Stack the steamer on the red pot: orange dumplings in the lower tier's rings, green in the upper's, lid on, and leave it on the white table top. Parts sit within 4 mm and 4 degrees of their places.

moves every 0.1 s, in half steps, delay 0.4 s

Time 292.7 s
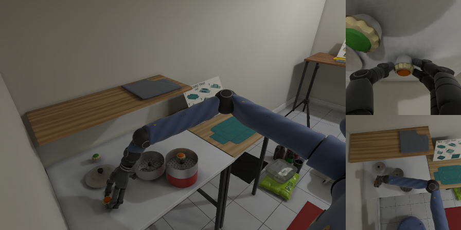C530 R411704414451583474548500412044t500465677i515532678m485533678e554608471

hold
R501496498i500488497
R506484499500498500500
R513470502500494500500
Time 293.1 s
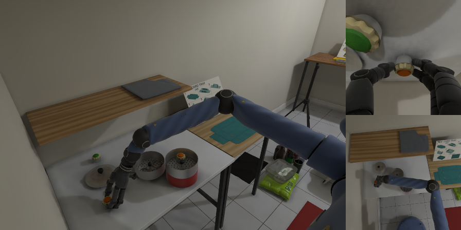C530 R411704414451583474547500412041t500468676i515530677m485532678e554608471

R534460510500484500500e527474518
R556456520500476500500e542466528
R572452528500470500500
R581452530498464499500
R581450530499462497500
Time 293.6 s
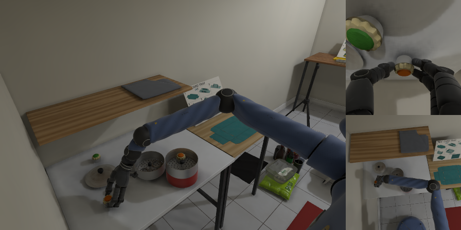C530 R413701415452583472550500414041t500468676i515530677m485532678e558604473

R581452530499464497500
R583452531499464497500e553458521
R583452533499462497500e552454515
R584450532498462499500e548454510
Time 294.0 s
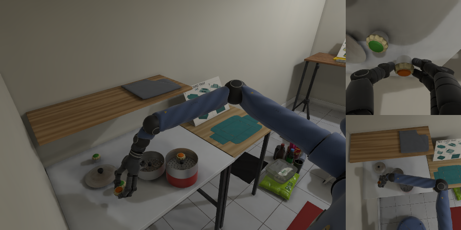C530 R429691421459583462569501428041t500468676i515530677m485532678e571596481

R584452532499462497500
R584452532499464497500
R586454530499464497500
R587456531499462497500
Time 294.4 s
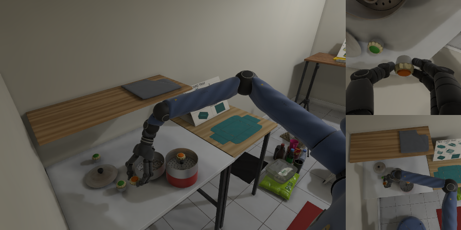C530 R448681428471583453586501448041t500468676i515530677m485532678e584586485

R587460531499462497500
R588470530499462497500
R588482530501464498500
R586498530501464498500
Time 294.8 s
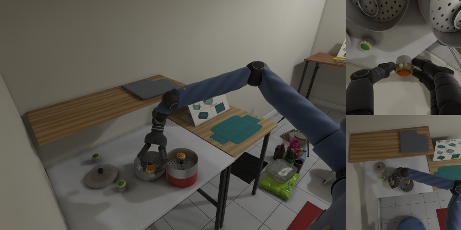C530 R467672435484583447596501473041t500468676i515530677m485532678e594575486

R581510527499466497500e507454476
R562516519499474497500
R540516512501482498500
R520510506
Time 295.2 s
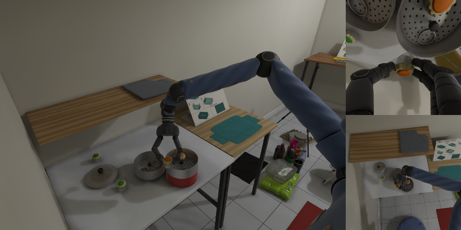C530 R486667442498583445600501499041t500468676i515530677m485532678e602565484

R507502500
hold
R501498496501500498500
hold
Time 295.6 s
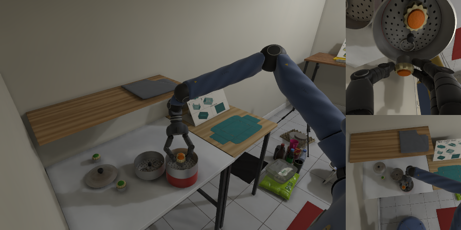C530 R498671446508583445599501516041t500468676i515530677m485532678e603560481

hold
hold
R502520501
R503546502500502500500
